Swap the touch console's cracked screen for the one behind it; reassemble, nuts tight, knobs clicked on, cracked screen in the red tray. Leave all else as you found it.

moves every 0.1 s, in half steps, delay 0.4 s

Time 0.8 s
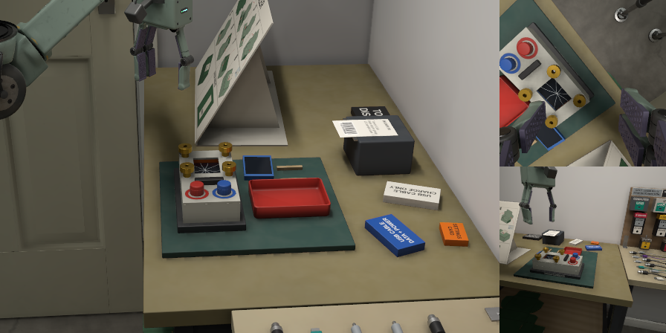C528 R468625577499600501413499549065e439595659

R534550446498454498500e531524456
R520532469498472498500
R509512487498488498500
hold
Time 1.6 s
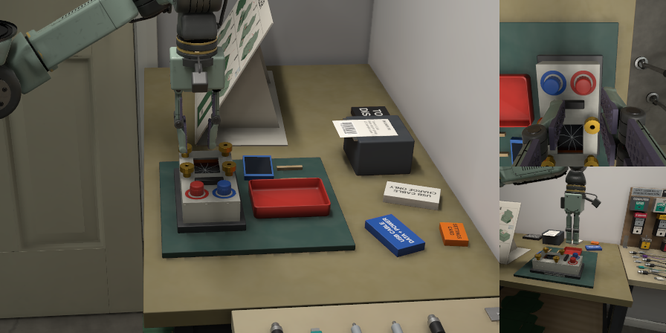C528 R482642555500600500401500489034e456603639

R498566500
R500578502
R500576500
R500562500500500500466
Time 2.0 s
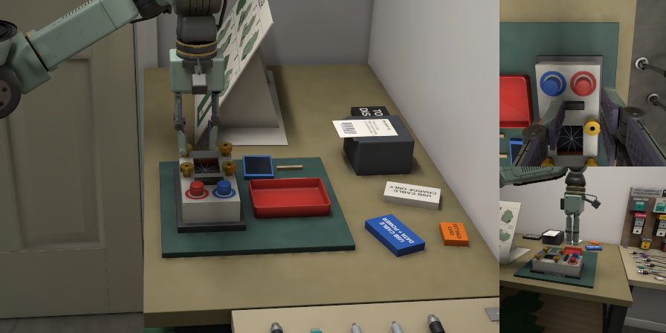C528 R482644555500600500401500489034e456603639

R500538500
R500516500
hold
hold
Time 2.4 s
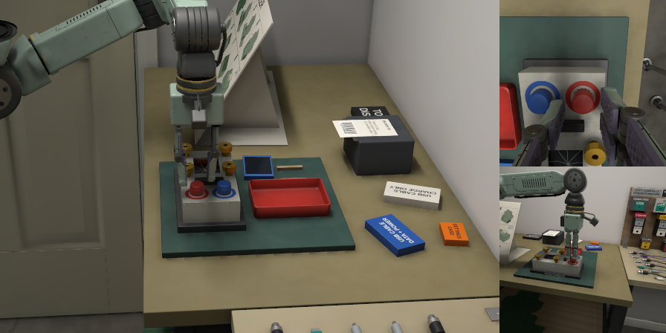C528 R482659555500600500401500489034e458609641

R500476500
R500454500
R498456500
hold
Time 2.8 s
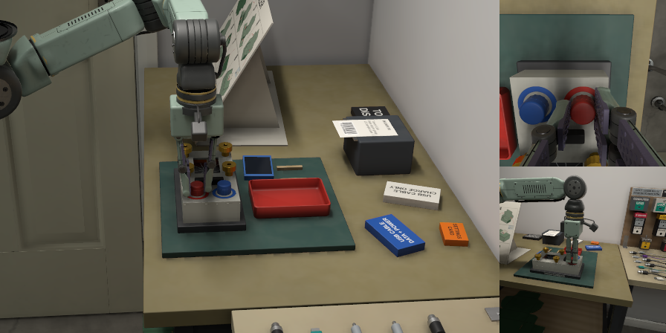C528 R482662555500600500401500489022e459612642

hold
hold
R494500470
R488504437
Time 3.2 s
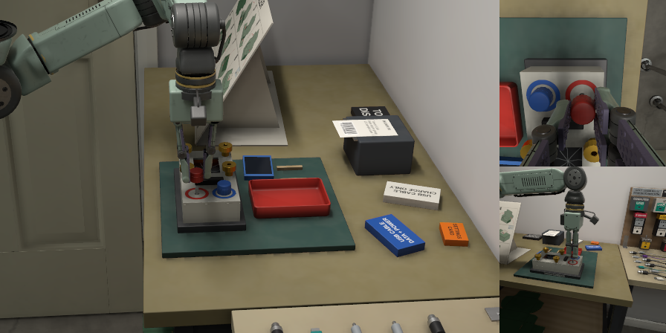C528 R482655555500600500401500489022e458609641

R484524413500500500500
R483548415
R490576445
R496590476
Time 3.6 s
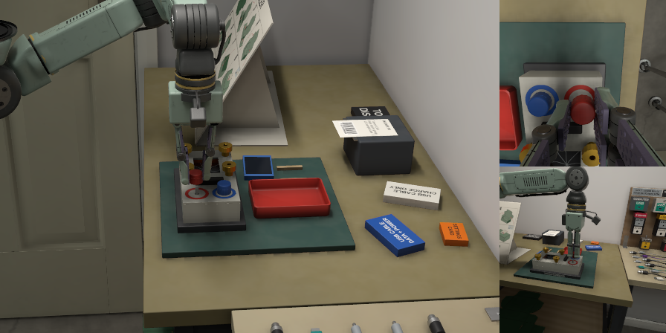C528 R481656552500600500401500489022e458609640

R498574496
R498546500
R500520502
R500510502500500500511
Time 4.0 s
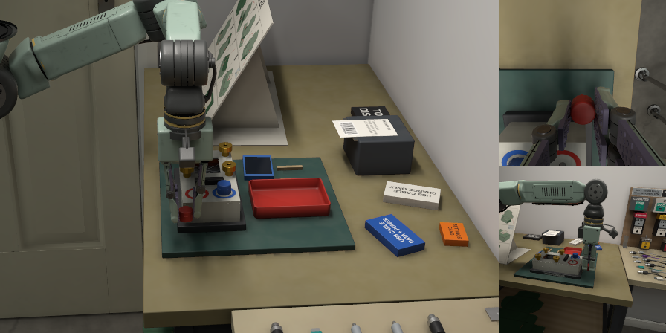C528 R478667538500600501401500489022e463611626

R502504502500502500500
R500502500
R500500500
hold
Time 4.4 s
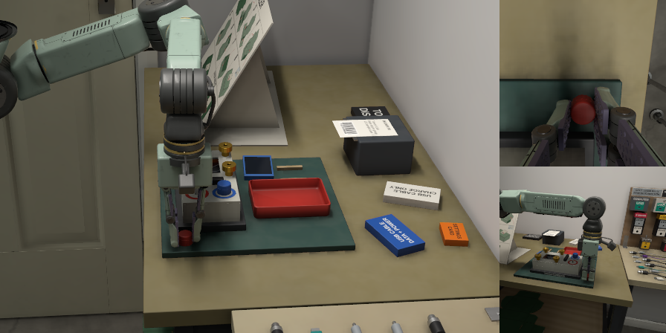C528 R478675538500600500401500489022e464616627

hold
R500476500
R500450500
R502422502
R506412506
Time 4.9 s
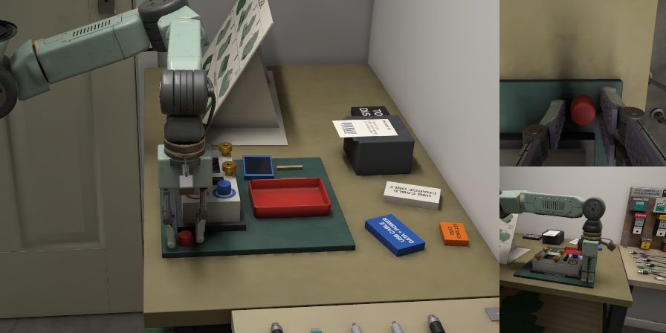C528 R478676538500600500401500489033e464616627

R522422527
R541446551
R555472572
R557494574
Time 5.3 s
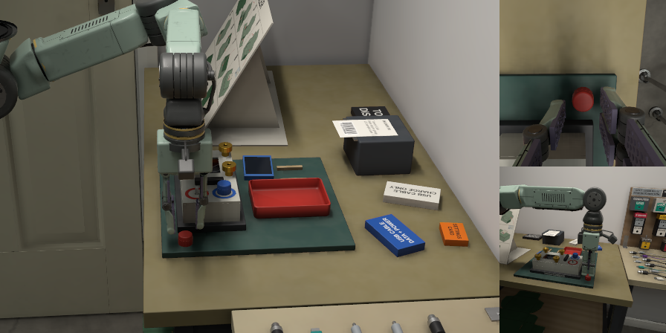C528 R478667538500600500401500490033e463612627

R550508563
R535514544500498500500
R519510523
hold
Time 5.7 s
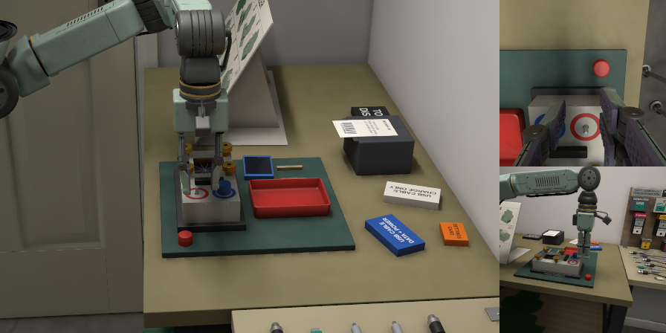C528 R485655547500600500401500490033e460608633

R500500500
hold
R500502500
R500512500
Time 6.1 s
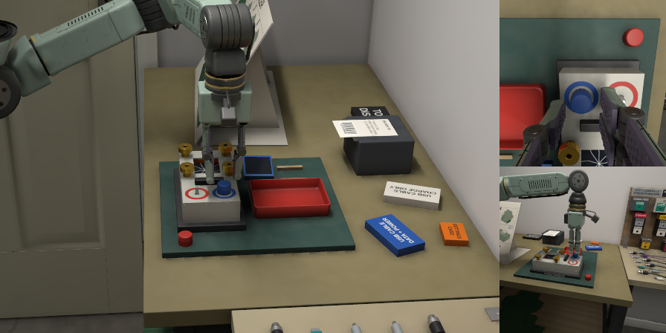C528 R493656557500600499401500489033e459611639

R500522498
R500526500
R500522500500500500467
R500514500
R500508500
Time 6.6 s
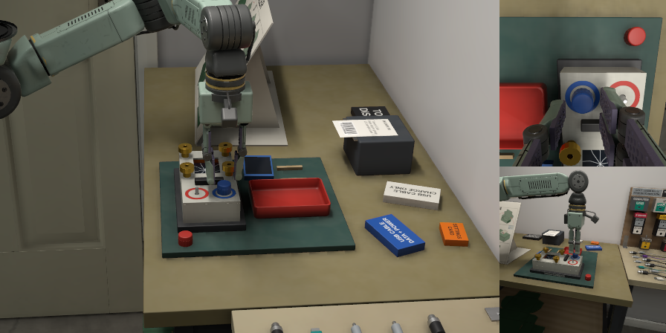C528 R493657557500600500401500489033e459611639

hold
hold
hold
hold
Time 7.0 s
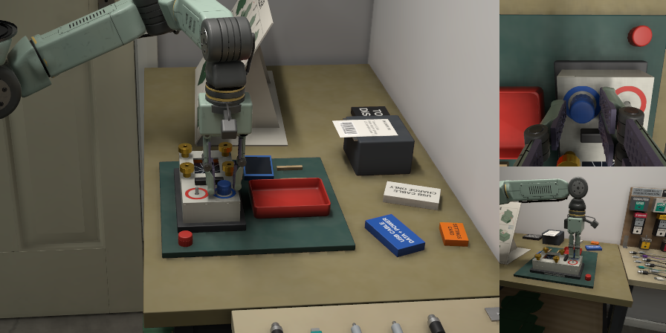C528 R493662557500600500401500489026e460613640

R500476500
R500454500
R500456500
hold
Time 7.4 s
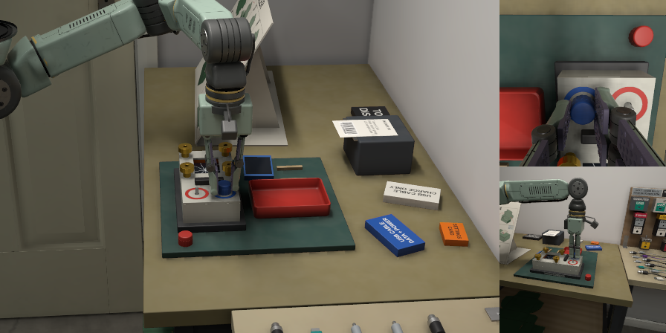C528 R493662557500600500401500489022e460613640

R500500500
R500500500
R498498494
R496500468
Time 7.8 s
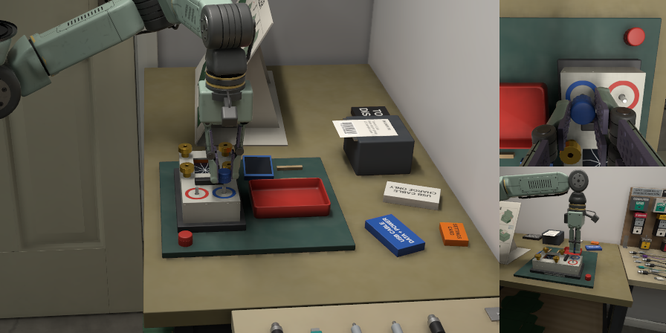C528 R493655557500600500401500489022e459610639

R492504439
R489524419
R487548417
R492576443
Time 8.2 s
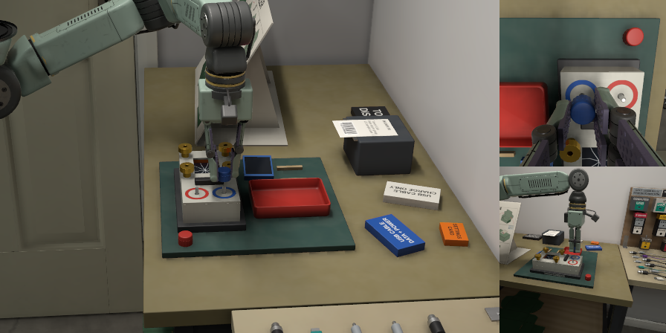C528 R493655556500600500401500489022e459610639

R498590476
R500572498
R500544502
R500522502
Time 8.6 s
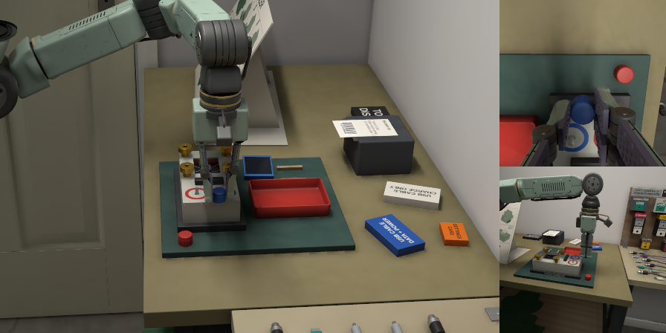C528 R491660542500600500401500489022e463611627

R500510502500500500511
R500502500500502500500
hold
hold
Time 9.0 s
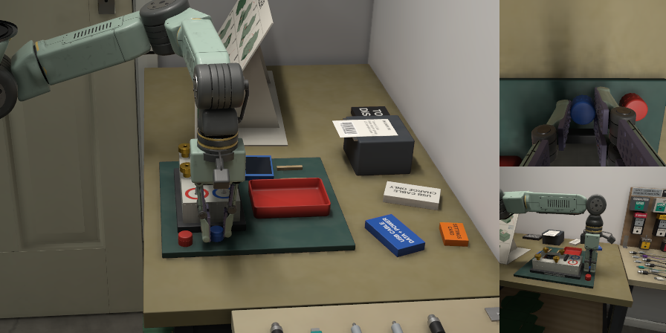C528 R491674539500600500401500489022e465618626

hold
hold
R500500500
hold
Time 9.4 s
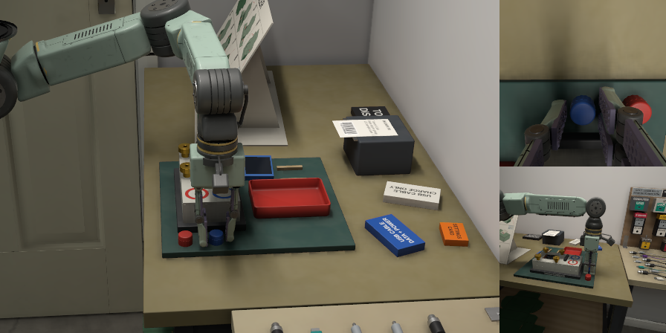C528 R491676539500600500401500490033e465618626

hold
R500474500500510500500
R500446500500526500500
R500424500500558500500
R500422502500590500500
R501430514500608500500
R504440530500616500500
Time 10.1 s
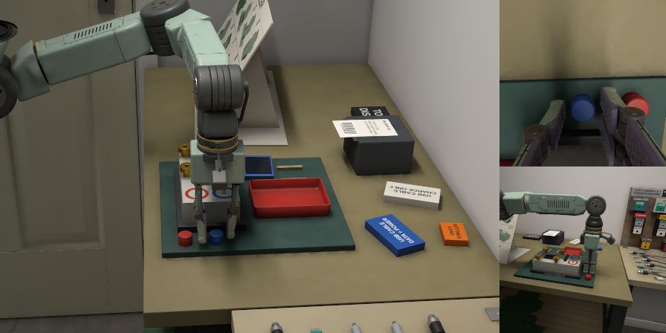C528 R491672539500600500400500494033e465618626

R509462553500616500500
R510484567500612500500
R511496581500614500500e488508567
R511500585500614500500e484504567
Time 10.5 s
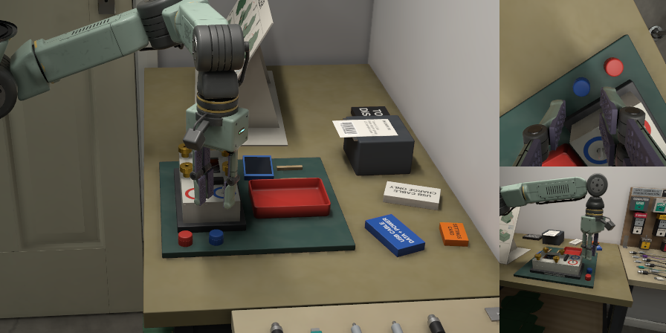C528 R491657541500600500416500555033e464614625

R510500587502614500500e473490570
R509504583502612500500e476502565
R507510571500606500500e482516555
R507516551500590500500e483508543
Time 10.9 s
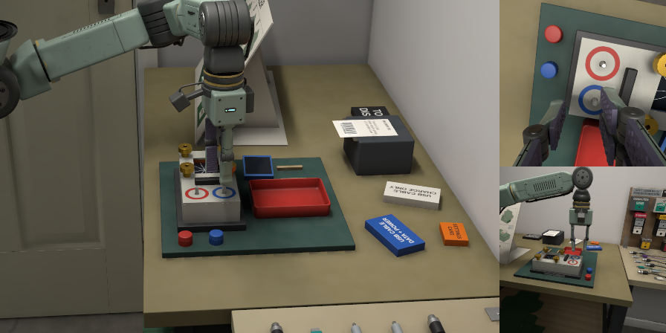C528 R493654555500600499481501598033e463617635

R504512528500556500500e486492525
R501502510502522500500
hold
hold
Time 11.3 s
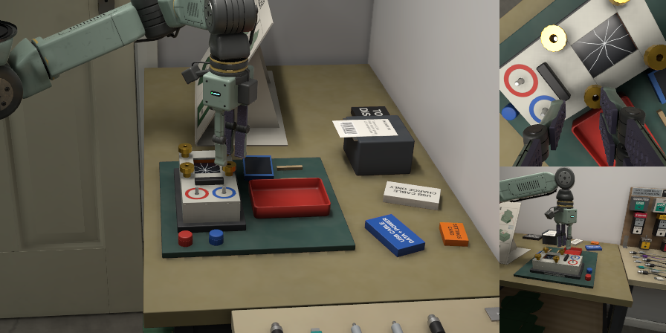C528 R494655571500600499555501584033e458618649

R500516498
R500530498500500500467
R500526500
R500512500
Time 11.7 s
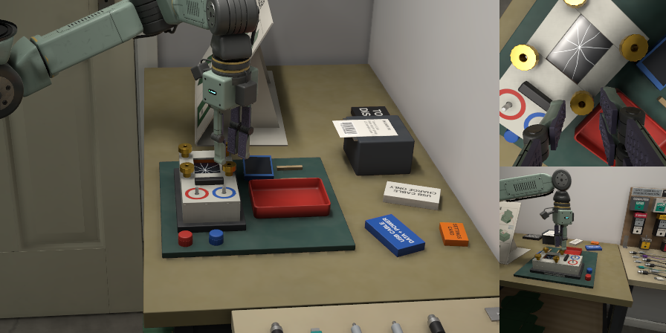C528 R495656573500600500568500573033e456617652

hold
hold
R500500500500450500500
R500500500500400500500
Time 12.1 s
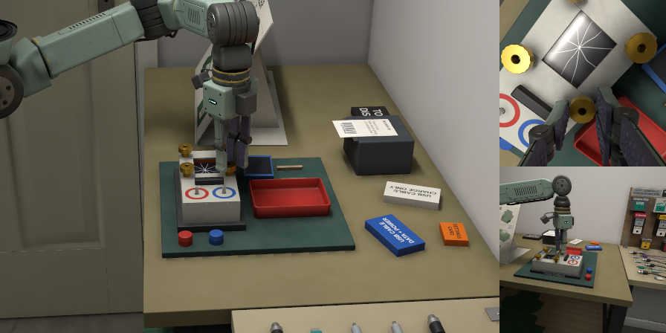C528 R495660573500600500568500573024e457619652

R500500502500374500500
R500500500500372500500
R500500500500372500500
R500500500500374500500e492482499
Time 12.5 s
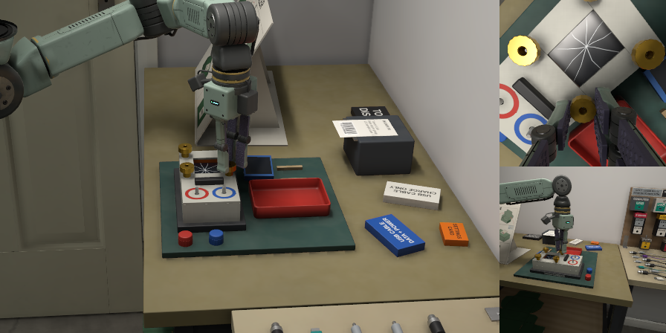C528 R495660573500600500551500586023e457618652

R498500500500374500500
R500500500500374500500e498498500
R500500500500374500500e500500500
R500500500500374500500e504508500
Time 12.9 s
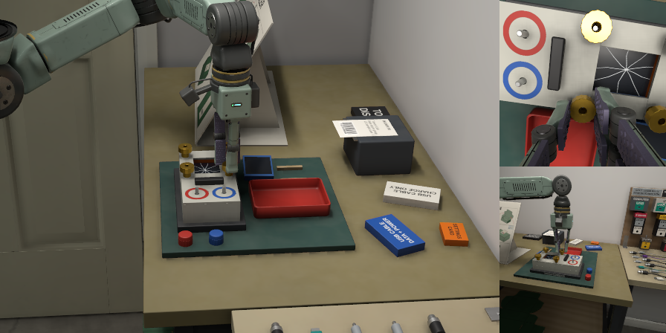C528 R495660573500600500454500589022e454611653

R500500498500374500500e500500500
R500500498500372500500e502504498
R500500498500374500500e502502498
R500500498500374500500e498496500
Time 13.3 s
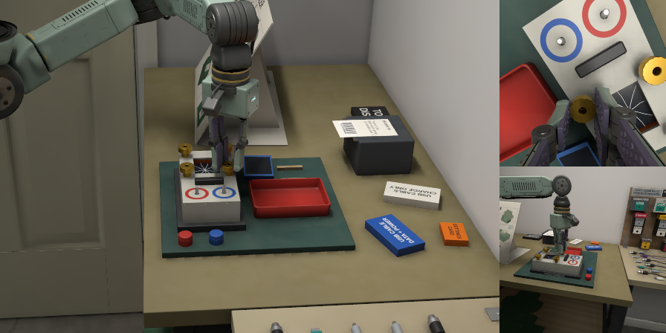C528 R495660573500600500405500531022e453610653

R500500498500374500500e500498500
R502500498500374500500e500498498
R502500500500374500500e502504500
R502500500500374500500e500502500
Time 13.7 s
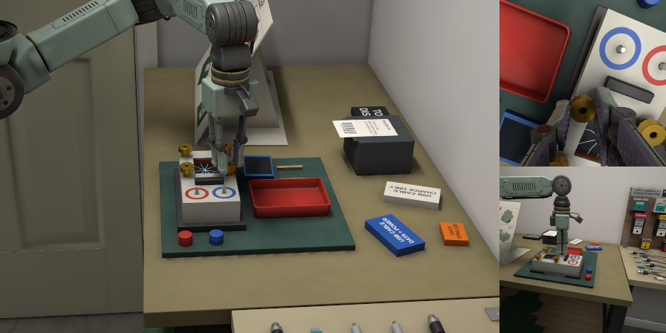C528 R495660573500600500417500445022e453610653

R502500500500376500500e502504500
R502500500500372500500e496492500
R502500500500372500500e500502502
R502500500500372500500e498496500
